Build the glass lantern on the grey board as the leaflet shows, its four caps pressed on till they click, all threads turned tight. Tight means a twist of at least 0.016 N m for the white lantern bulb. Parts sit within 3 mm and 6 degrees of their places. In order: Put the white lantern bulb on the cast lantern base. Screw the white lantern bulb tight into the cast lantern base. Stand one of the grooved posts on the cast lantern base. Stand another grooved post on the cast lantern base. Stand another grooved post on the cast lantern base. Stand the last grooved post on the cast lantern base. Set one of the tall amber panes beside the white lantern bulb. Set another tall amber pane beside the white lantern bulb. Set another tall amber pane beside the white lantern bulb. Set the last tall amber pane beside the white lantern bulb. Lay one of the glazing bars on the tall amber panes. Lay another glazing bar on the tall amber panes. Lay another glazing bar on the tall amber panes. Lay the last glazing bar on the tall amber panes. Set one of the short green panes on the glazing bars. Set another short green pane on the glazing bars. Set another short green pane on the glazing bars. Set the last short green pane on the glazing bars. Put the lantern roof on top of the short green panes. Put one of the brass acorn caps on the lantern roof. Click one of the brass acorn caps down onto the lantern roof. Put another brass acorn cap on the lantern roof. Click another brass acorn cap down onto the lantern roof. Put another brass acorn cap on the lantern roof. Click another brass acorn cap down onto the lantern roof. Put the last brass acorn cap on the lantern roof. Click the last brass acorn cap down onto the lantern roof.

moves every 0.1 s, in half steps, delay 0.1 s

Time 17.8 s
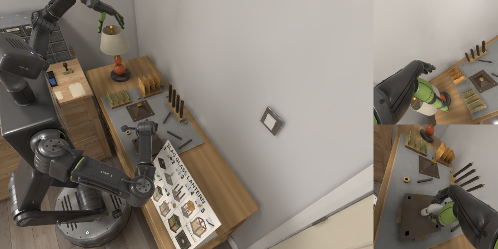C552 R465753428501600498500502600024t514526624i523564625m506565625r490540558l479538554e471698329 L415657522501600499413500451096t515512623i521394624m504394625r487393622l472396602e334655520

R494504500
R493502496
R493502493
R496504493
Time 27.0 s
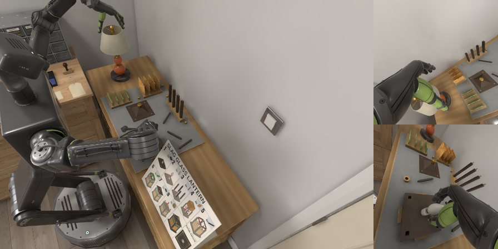C552 R465754428501600498500502600041t515519625i524575625m506575626r490540566l479539560e475654349 L415657522501600499413500451096t515512623i521394624m504394625r487393622l472396602e334655520

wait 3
Rt500505500i500495500m500494500
hold
Rt500505500i500495500m500494500
Rt500505500i500495500m500494500
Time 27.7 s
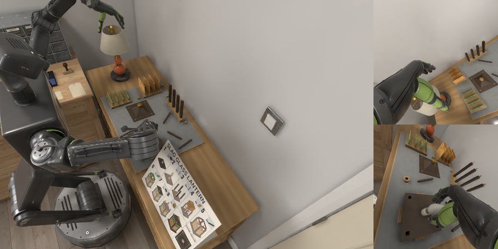C552 R465754428501600498500502600034t515522625i524571625m506571626r490540566l479539560e475654349 L415657522501600499413500451096t515512623i521394624m504394625r487393622l472396602e334655520

Ri500495500m500494500
Rt500499500i500495500m500494500
Ri500495500m500500499
R497500497i500495500m500500499
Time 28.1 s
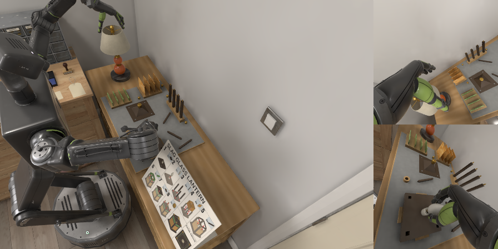C552 R465754428501600498500502600027t515524625i524566625m506566626r490540566l479539560e475654349 L415657522501600499413500451096t515512623i521394624m504394625r487393622l472396602e334655520

Rt500506499i500499500m500496499
Rt500510498i499498499m500493498r500500498l500500498
Rt500512498i499497499m500492498r500500497
Rt500510498i499496498l500500497
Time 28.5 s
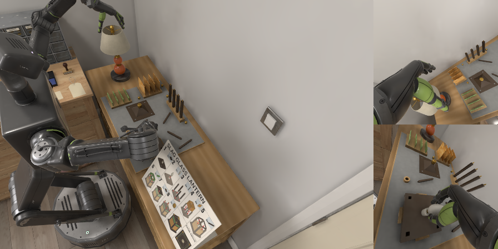C552 R464754428501600498500502600026t515524625i524564626m506566626r490540566l479540559e475654349 L415657522501600499413500451096t515512623i521394624m504394625r487393622l472396602e334655520

Rr500500497
Rr500500497l501500498
Rl501501498
Rr500500497l501501498
hold
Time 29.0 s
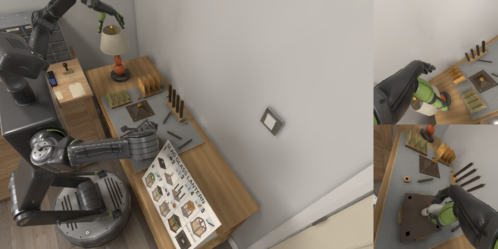C552 R464754428501600498500502600025t515525624i524564625m506566626r491540561l479540555e475654349 L415657522501600499413500451096t515512623i521394624m504394625r487393622l472396602e334655520

R499498496500504500500r500500497l500500498
R497500497500524500500e512558458
R499500496500550500500r499501498l500500498
R499500493500578497500t501511498m500492497
